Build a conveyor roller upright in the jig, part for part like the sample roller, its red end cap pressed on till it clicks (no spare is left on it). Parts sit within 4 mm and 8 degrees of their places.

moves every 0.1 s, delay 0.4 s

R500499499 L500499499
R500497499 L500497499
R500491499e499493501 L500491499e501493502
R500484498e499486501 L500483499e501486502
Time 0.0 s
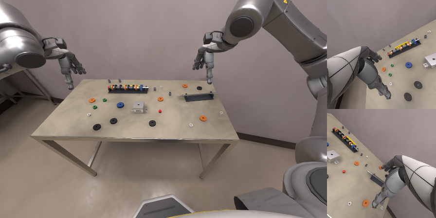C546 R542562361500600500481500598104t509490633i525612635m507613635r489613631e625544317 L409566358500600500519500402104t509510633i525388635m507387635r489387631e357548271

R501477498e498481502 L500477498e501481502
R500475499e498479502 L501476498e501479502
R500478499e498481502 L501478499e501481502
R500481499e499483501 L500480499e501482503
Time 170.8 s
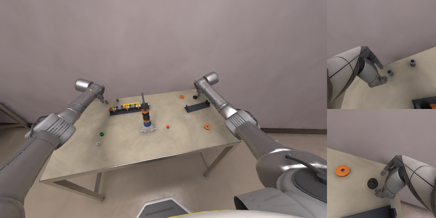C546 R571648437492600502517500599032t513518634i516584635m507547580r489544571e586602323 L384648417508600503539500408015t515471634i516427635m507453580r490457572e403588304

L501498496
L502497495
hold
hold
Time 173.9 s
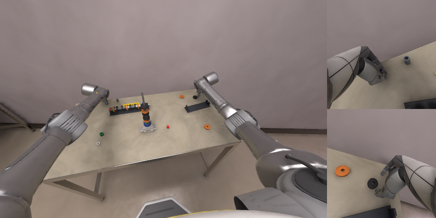C546 R571648437491600502517500599032t513518634i516584635m507547580r489544571e586602323 L387656419508600503539500408002t516463633i518436635m507453575r490456567e412587308

L501484494t501485495m500500497
L505474490500503499500t501485495m500499497r499499498
L511466486500506499500t501485495
L522465480500509500500t501485495m500499499r499498499e468505480
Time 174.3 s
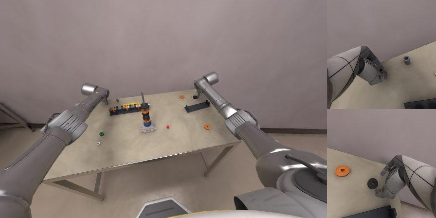C546 R571648437491600502517500599032t513518634i516584635m507547580r489544571e586602323 L388656419508600503539500408002t516463633i518436635m507453572r490456563e412587308

L533466475500512499500t502485495
L538468473499513499500t502485495
L539468473499514499500t502486495
L539468473499514499500t502486495
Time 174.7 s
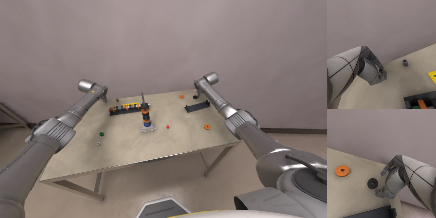C546 R571648437491600501517500599032t513518634i516584635m507547580r489544571e586602323 L390646415508600503535500407003t516463633i518436635m507452568r489455561e400591301

L539468474498514499500t502486495
L539468474498514499500
L538468474499514499500
L539468473499514499500
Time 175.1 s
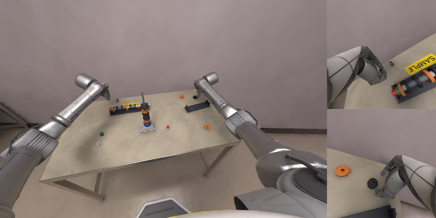C546 R571648437491600501517500599032t513518634i516584635m507547580r489544571e586602323 L405632405507600503518501402003t516463633i518436635m507451568r489453560e388594291

L539467474498514499500
L539467474498514499500
L539468474499514499500e500486508
L539468474499514499500
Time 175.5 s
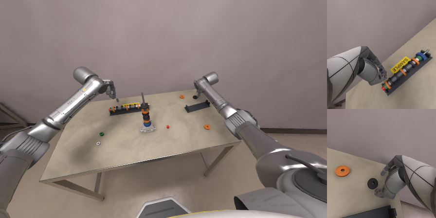C546 R571648437491600501517500599032t513518634i516584635m507547580r489544571e586602323 L422618393507600501498501400003t516463633i518436635m507451568r489453560e384593289

L539467474499514499500
L539467474499514499500
L539468474499514499500
L539468474499514499500
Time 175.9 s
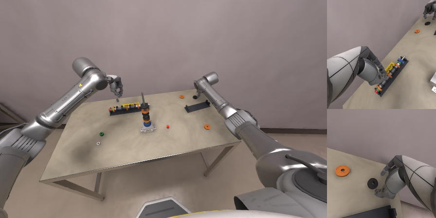C546 R571648437491600501517500599032t513518634i516584635m507547580r489544571e586602323 L437607383508600499480500402003t516463633i518436635m507451568r489453560e383588290

L537469475499513500500
L530473480499509500500
L523479485499505499500
L515485490499503499500
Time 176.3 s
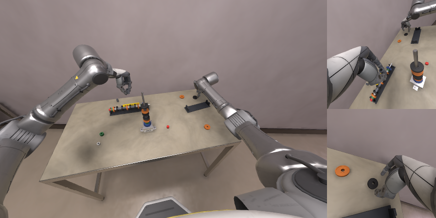C546 R571648437491600501517500599032t513518634i516584635m507547580r489544571e586602323 L455591371507600497458500409003t516463633i518436635m507451568r489453560e385583295

L508491494
L504495496
hold
hold
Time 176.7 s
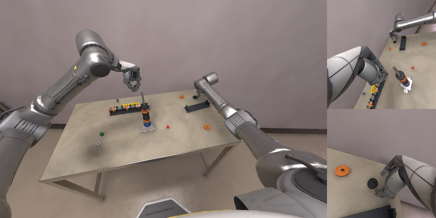C546 R571648437491600502517500599032t513518634i516584635m507547580r489544571e585602323 L469580362507600496447500415003t516463633i518436635m507451568r489453560e389577301

hold
hold
hold
L498500500
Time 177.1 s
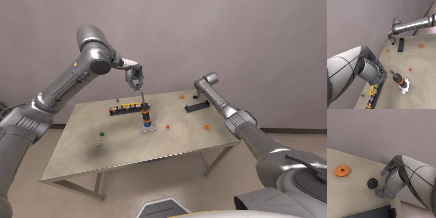C546 R571648437491600502517500599032t513518634i516584635m507547580r489544571e586602323 L471578361507600495446500416003t516463633i518436635m507451568r489453560e390575302

hold
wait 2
L504499496
L509500493
L511500492
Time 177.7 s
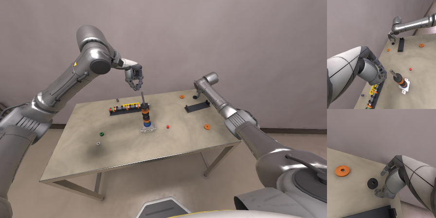C546 R571648437491600502517500599032t513518634i516584635m507547580r489544571e586602323 L471578361507600495446500416003t516463633i518436635m507451568r489453560e390575302

L509500492
L505501495
L501503498
L499506499
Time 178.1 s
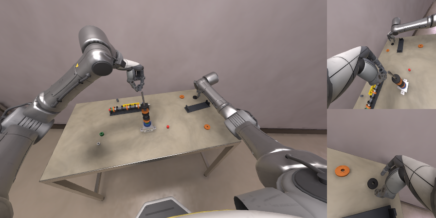C546 R571648437491600502517500599032t513518634i516584635m507547580r489544571e586602323 L473579359507600495446500416003t516463633i518436635m507451568r489453560e391576303

L499509498500500499500
L499515499498500496500
L498521500495500492500
L497526500492500488500
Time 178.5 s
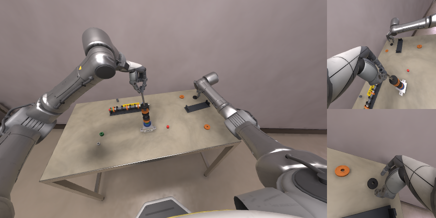C546 R571648437491600502517500599032t513518634i516584635m507547580r489544571e586602323 L475579358507600495446500416003t516463633i518436635m507451568r489453560e392577303

L496529500491500486500
L496528501491500486500
L497525501493500488500t502489497i501511496
L498518499496499492500t501496499i500504499
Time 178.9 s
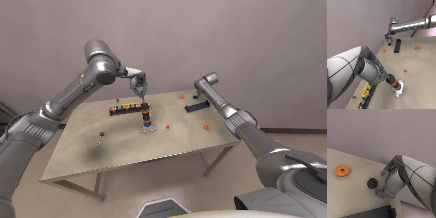C546 R571648437491600502517500599032t513518634i516584635m507547580r489544571e585602323 L475588358515598490446499416003t516463633i518436635m507451568r489453560e391582300

L499510498498499496500t500501500i500499500
L499504499
Lt500501500i500499500
L499499499500500500500
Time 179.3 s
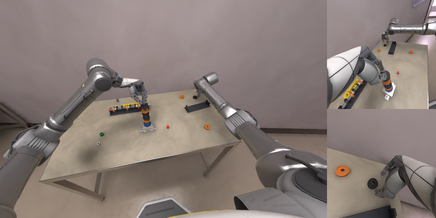C546 R571648437491600502517500599032t513518634i516584635m507547580r489544571e586602323 L475599359533592478445500416003t516463633i517436635m507451568r489453560e390594293

Lt500502500i500497500
Lt499503500
L500499499m500500501
Lt500503500i500498500m500501506r500502505
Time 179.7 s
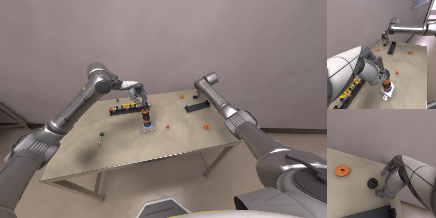C546 R571648437491600502517500599032t513518634i516584635m507547580r489544571e586602323 L475601359535591477446500416006t516465634i517434635m507451568r489453560e390597291

R499499499 Li499498500m500502508r501503507
R497504499 Lt500502500m500501508r501503507
R494510499500501500500 Lt500501501m500499504r500501506
R493514499 Lt500501501m500499504r500500504
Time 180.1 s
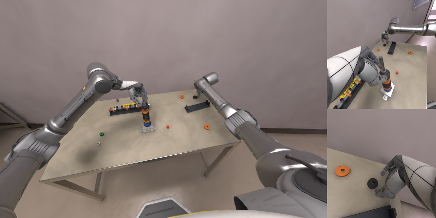C546 R571648437491600502517500599032t513518634i516584635m507547580r489544571e586602323 L475601359535591477446500416010t516468634i517431635m507452568r489453560e390597291

R493515499t501503500i500499500
R495512499t501506500i500495500
R498506499501500500500t502509500i500492500 Lm499500502r500500501
R500502498t502510500i500489500
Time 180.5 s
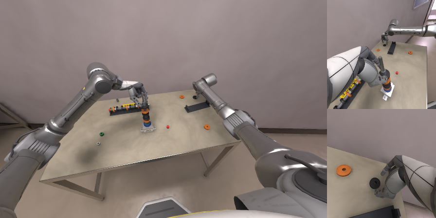C546 R570652437491600501518500598032t513518634i516584635m507547580r489544571e584603323 L475601359535591477446500416013t515470634i517429635m507453577r489457569e390597291

Rt502509500i500489500
Rt500499500i500499500
Rt500502499i501496499m500500499r500500499
Rt500507498i501492498m500500496r500500497 L499499499
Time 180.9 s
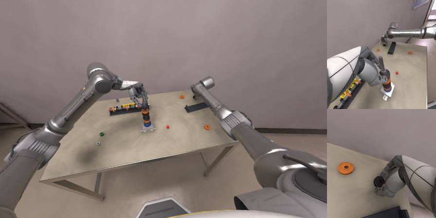C546 R568656437491600502518500598024t514523634i516580635m507547580r489544571e581604323 L475601359535591477446500416013t515470634i516429635m507453579r489456571e390597291

Rt500510498i501490498 L496497501
R499498498t501510498m500500496r500500497 L491495504
R500493499t501512498i501489498m500500497r500500497 L483492510
R500485498t501512498m500500497r500500497 L475491514t500502500i500498501
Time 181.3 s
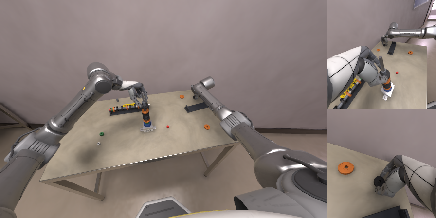C546 R568656437491600502518500598021t514525634i517577635m507547580r489544571e581604323 L475601359535591477446500416013t515470635i517429635m506453580r489456571e390597291

R495474493500498500500t501511498m500500497r500500497 L470497509500497501500
R489466487500495500500t500511498m500500497r500501497 L468505500500492503500i500499500
R478465479500490500500t500511498m500500497r500501497 L469514489500488504500
R468469473499487500500t500511498m500500497r500501497 L469521482500485505500
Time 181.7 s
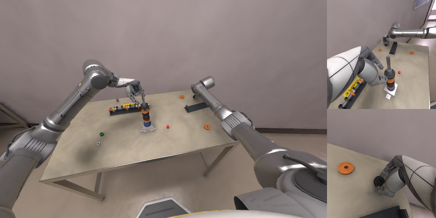C546 R568655437491600502518500598019t515526634i517576635m507547575r489544566e582604323 L469599362535591477446500416013t515470635i517429635m506453580r489456571e389595291

R463470470499485500500t500511498m500500497e510502495 L469525479500483505500
R462471470499485500500t500511498m500501498r500501498e508500497 L469525479500483505500
R462471470499485501500t500511498m500501498e504498499 L470526479500484506500
R462471470499485501500t500511498m500501499r500502499 L470526480500484506500e491516468
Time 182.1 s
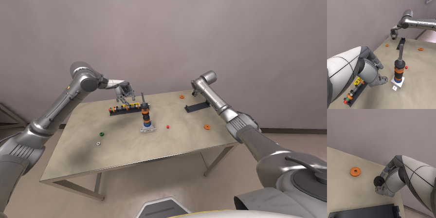C546 R561642431491600502508499600019t515526634i517576635m507547571r489545563e587605320 L456603361534592481458497409016t515472635i517427635m506453580r489456571e382595285

R462471470499485500500t500511498 L471526480500484506500
R462470470499484500500t500511498 L471526479500483506500
R462470469499484501500t500511498 L470526479500483506500
R462471469498485501500t500511497 L470525480499484506500
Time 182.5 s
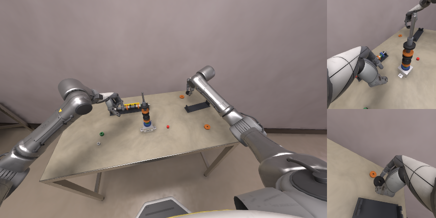C546 R545629418492600500486499599020t514526634i517576635m507548568r489546560e592606318 L442614353530595490483495402016t515472635i517427635m506453580r489456571e374602270

R462470470498485500500t500511497 L471526480499484506500
R462470471499485500500t500511497 L471526480500483506500
R462471470499485501500t500511498 L471526480500483506500
R462470469499485501500t500511498 L470526479499484506500
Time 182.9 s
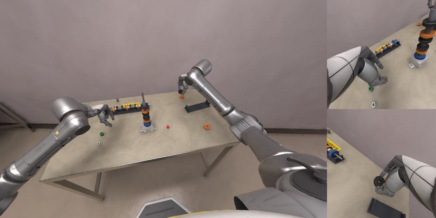C546 R531618407492600499467499594020t514526634i517576635m507548568r489547560e592605319 L431624346525597497505495400016t515472635i517427635m506453580r489456571e371608255

R462470470499485500500t500511498 L470526480499484506500
R462470470499485500500t500511498 L472525481500484506500
R462470470499485501500t500511498 L477521484500486505500
R463470470499485501500t500511498 L484515489500490504500
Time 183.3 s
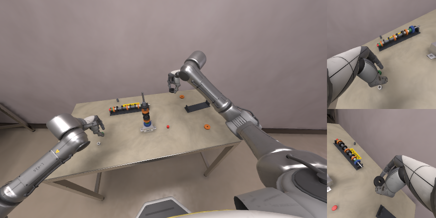C546 R515606394493600496447499585020t515526634i517576635m507548568r489547560e587602323 L417636338518598502530496405016t515472635i517427635m506453580r489456571e370613241

R464471470500485500500t500511498 L492508494500495503500
R466472471500486500500t500511498
R473476475499490501500t500511498
R481480480499494501500t500511498
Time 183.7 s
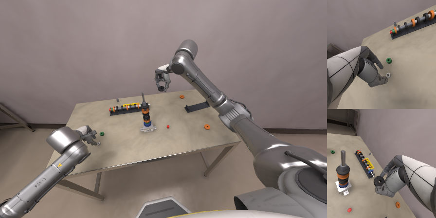C546 R497592380494600494428499569020t515526634i517576635m507548568r489547560e580596329 L404647330509599505553499415016t515472635i517427635m506453580r489456571e372618230

R490486486t500511498
R496491491t500511498
R499495496t500511498
R500498498t500511498
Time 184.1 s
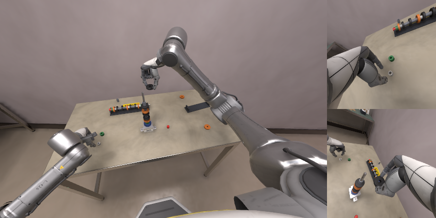C546 R484581369495600493417500556020t514526634i517576635m507548568r489547560e570590335 L403648329507600505555500417016t515472635i517427635m506453580r489456571e373619228

Rt500511498
R501499499t500511497
Rt500511497
Rt500511498
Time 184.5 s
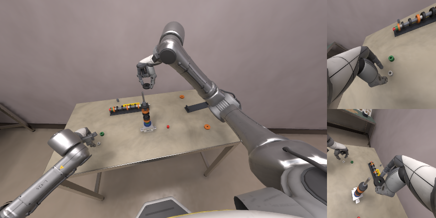C546 R481578366495600493416500555020t514526634i517576635m507548568r489547560e567587336 L403648329507600505555500417016t515472635i517427635m506453580r489456571e373619228

Rt500511498
Rt500511498
R502499499t500511498
R503499499t500511498 L502498500
R503499499t500511498
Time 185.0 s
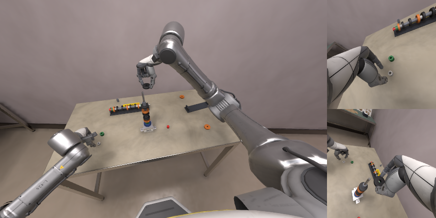C546 R481578366495600493416500555020t515526634i516576635m507548568r489547560e567587336 L403648329507600505555500417016t515472635i517427635m506453580r489456571e373619228

Rt500511498 L502499500
Rt500511498
Rt500511498
Rt500511498
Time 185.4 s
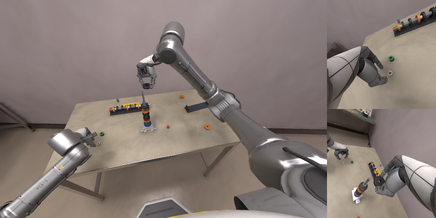C546 R481578366495600493416500555020t514526634i517576635m507548568r489547560e567587336 L403648329507600505555500417016t515472635i517427635m506453580r489456571e373619228

Rt500511497
Rt500511497
Rt500511498
Rt500511498
R501500498t500511498
R499500495t500511498e501498501
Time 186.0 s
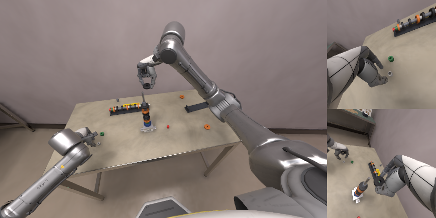C546 R482578366495600493416500555020t514526634i517576635m507548568r489547560e567587336 L403648329507600505555500417016t515472635i517427635m506453580r489456571e373619228

R496500491t500511498e503495502
R493499487t500511498e504492503
R492500485t500511498e500494502
R493500486t499511498e496500500
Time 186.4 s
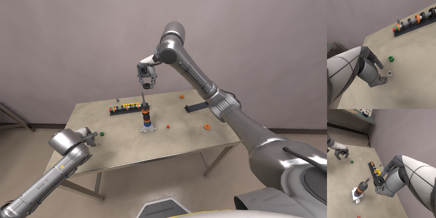C546 R481578366495600493416500555020t515526634i517576635m507548568r489547560e567587336 L403648329507600505555500417016t515472635i517427635m506453580r489456571e373619228

R495500490t499511498
R498502495t499511498
R500504498t499511497
R501506499t499511497
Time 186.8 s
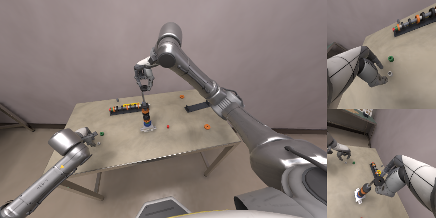C546 R479578362495600493416500555020t514526634i517576635m507548568r489547560e568585337 L403648329507600505555500417016t515472635i517427635m506453580r489456571e373619228

R502510499499500501500t499511497
R502516500496500503500t499511498
R502521501492500505500t499511498
R503524502489500507500t499511498
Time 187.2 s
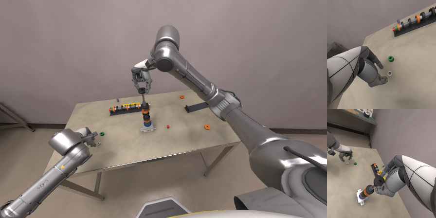C546 R477580358495600493416500555020t514526634i517576635m507548568r489547560e567586336 L403648329507600505555500417016t515472635i517427635m506453580r489456571e373619228

R504523501489500508500t500508498i501492498
R503517501491500506500t500502500i500498500
R502510500495500504500t500499500i500501500
hold
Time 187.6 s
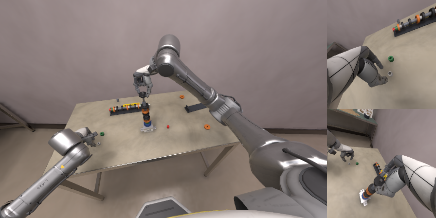C546 R477587359491599486416500555020t514526634i517576635m507548568r489547560e569592333 L403648329507600505555500417016t515472635i517427635m506453580r489456571e373619228

Rt500499500i500501500
Ri500501500
R500499499499500500500t499497500i500503500
Rt499495500i500505500m500499504r500498504
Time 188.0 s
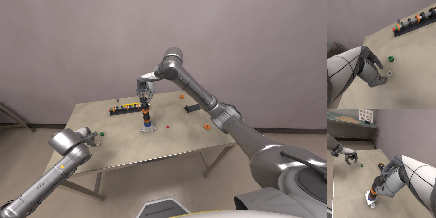C546 R477594359482595474416500555022t514525634i516577636m507548568r489547560e571600329 L403648329507600505555500417016t515472635i517427635m506453580r489456571e373619228

R501499499m500499506r500499505
Rm500500506r500499506
Rm500500507r500499506
Rm500500506r500499505 L502501500
